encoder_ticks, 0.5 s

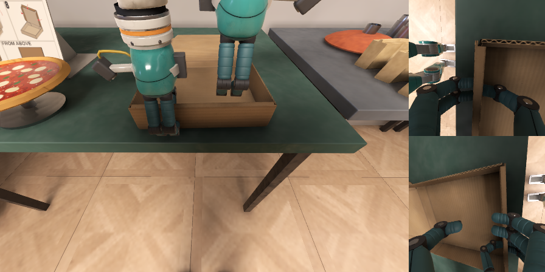R joints 96 42 -87 115 66 -79 -79, 438 -42 91, 33 -1 -94, -94 5 -33, 45, tips 0 -32 129, 12 31 130, -12 31 130. L joints 69 39 -66 108 -113 91 81, 389 67 10, -1 -1 -100, 100 3 -1, 6, tips 0 13 129, 12 -10 129, -12 -10 129. Torso joints 471. Base. Head 0 50. Camera 185 0 217, 64 0 -77, 0 -100 0
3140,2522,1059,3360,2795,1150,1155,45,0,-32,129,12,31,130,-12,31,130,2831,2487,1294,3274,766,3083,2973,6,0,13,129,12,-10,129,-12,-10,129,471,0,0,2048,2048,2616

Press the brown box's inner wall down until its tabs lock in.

3123,2518,1040,3366,2760,1169,1127,46,0,-32,129,12,31,131,-12,31,131,2831,2486,1294,3273,767,3083,2972,0,0,2,121,12,-1,125,-12,-2,125,471,0,0,2048,2048,2616
